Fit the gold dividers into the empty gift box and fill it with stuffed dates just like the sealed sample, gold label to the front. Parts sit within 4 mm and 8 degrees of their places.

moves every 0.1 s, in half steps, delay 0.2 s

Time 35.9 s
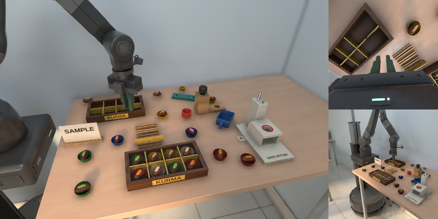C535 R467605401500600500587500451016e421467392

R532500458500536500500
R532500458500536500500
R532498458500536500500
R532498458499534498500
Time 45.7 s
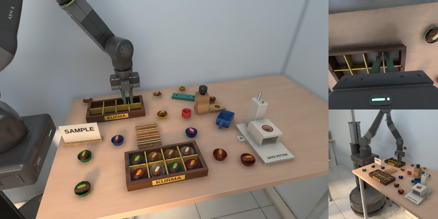C535 R460616427500600500598500520016e421475410

hold
R499478498
R497458495
R492450484500502500500
R489456470500502500537
R482462444500504500500
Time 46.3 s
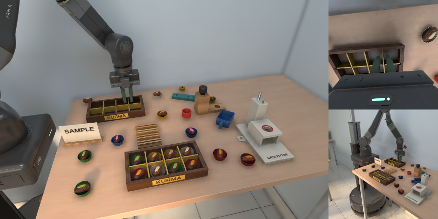C535 R460611426500600500598500520016e418472408

R472468420500508500500
R468470408500508500500
R467472407500508500500
R467474407500508500500
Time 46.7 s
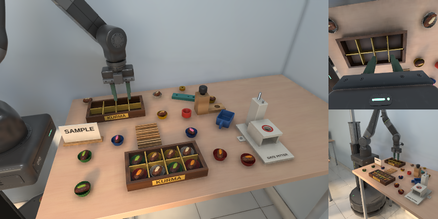C535 R456603415500600500599500516052e412465398

R467476407498508501500
R467480407498508501500
R468486404500508500500
R468492404500508500500
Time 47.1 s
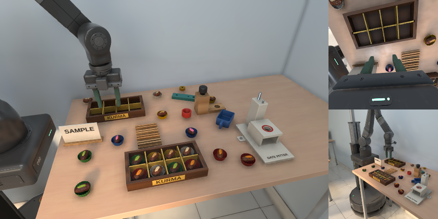C535 R449597395500600500599500510053e405458384

R469498406498508501500
R470508412498508501500
R472520420498506501500
R477542431497506499500
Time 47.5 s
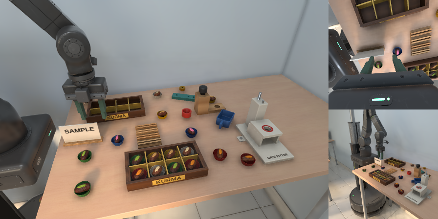C535 R442595374500600501600500504053e399455374

R481558442497506499500
R488554464
R495540482
R496522493500500500500
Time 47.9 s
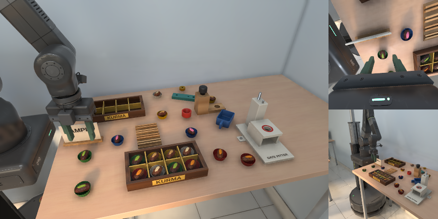C535 R436604359500600500600500499053e409458370

hold
hold
hold
hold
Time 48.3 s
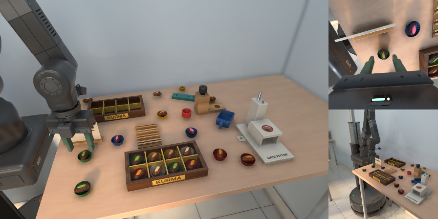C535 R436609356500600500600500498053e418461370

hold
R500500500
R501500502
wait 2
R500500500
